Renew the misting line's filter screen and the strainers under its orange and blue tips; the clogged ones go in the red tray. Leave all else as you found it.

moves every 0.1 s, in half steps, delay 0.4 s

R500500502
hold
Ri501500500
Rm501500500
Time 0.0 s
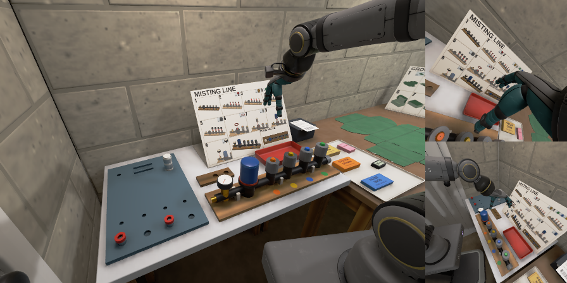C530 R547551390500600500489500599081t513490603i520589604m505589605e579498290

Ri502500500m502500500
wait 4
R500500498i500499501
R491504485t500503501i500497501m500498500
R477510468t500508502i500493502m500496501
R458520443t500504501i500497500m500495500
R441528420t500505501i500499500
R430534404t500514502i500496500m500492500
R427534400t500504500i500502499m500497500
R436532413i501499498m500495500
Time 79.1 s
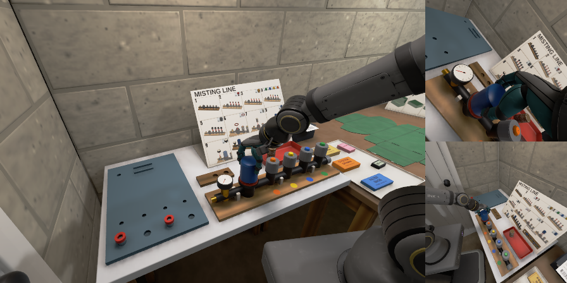C530 R528585363500600499453501588045t513511605i521569605m505569606e588498291

R502496500502638500500t501528493i498484497m501485496
R502496500500638498500t501527494i498485498m501486497
R502498500500638498500t501526494i498486498e417528574
R502498500500636498500t501525495m500487497
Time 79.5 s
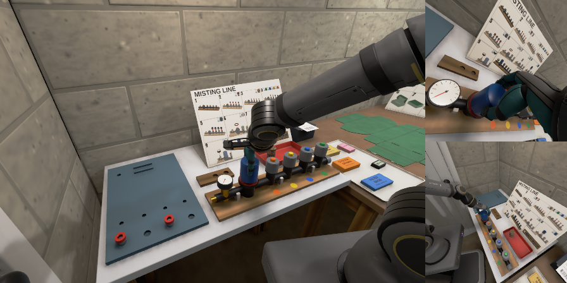C530 R528585363500600499517501598045t515511605i520569605m505569605e577498293

R502498500500636498500t500524495i498487498m500488497
R502498500500636500500
R502498500500618500500t500524495
R502496500500578500500t501525494m500487497
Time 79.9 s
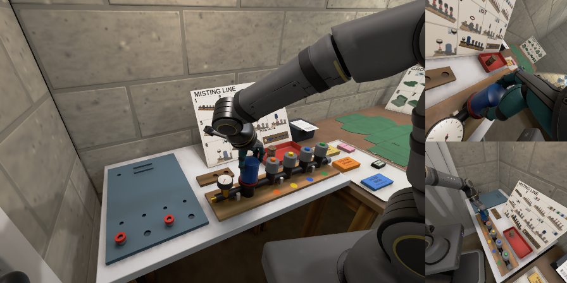C530 R528585363499600500581501559045t514511605i520569605m505568605e565500306

Rt501527494i498486498
hold
Rt501528494i498485498m500486497
hold
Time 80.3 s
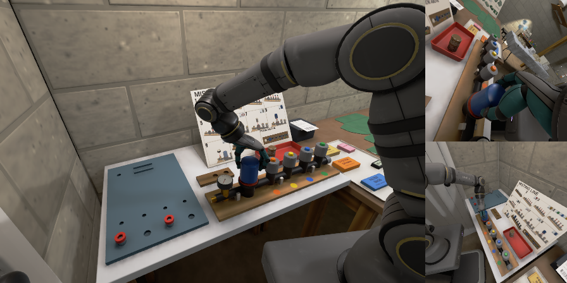C530 R528585363500600500599500488045t514510605i520569605m505568605e555506315

Rt501523496i498488499m501489498
R502496500500500500500t500509499i499496500m500496499
R502496500500502500500t500499500i500501500m500501500
R502498500500500500500t500499500i500501500m500501500
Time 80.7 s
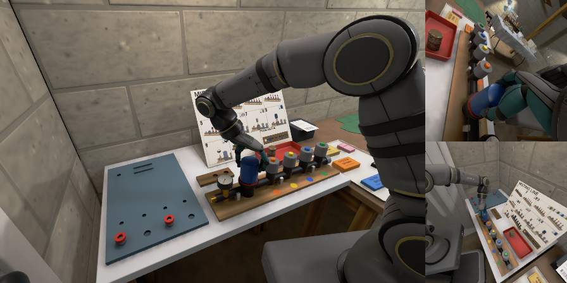C530 R528585363500600500596500471046t514510605i521569605m505568605e553508318

R502498500500490500500t500499500i500502500m500502500
R502498500500452500500t500498500i500502500m500502500
R502498500500410502500t500495500i500505500m500505500
R502498500500374500500t499493500i499505500m500506500
R502498500500358500500t499496500i499503500m500504500
R502498500500354500500t499499500m500501500
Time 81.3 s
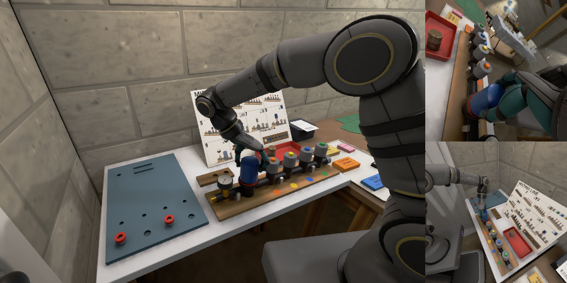C530 R528585363500600500596500473050t514508605i521571606m505570605e553508317

R502498500500352500500
R500498500500352500500
R502498500502352500500
R502500500502354500500t500501500
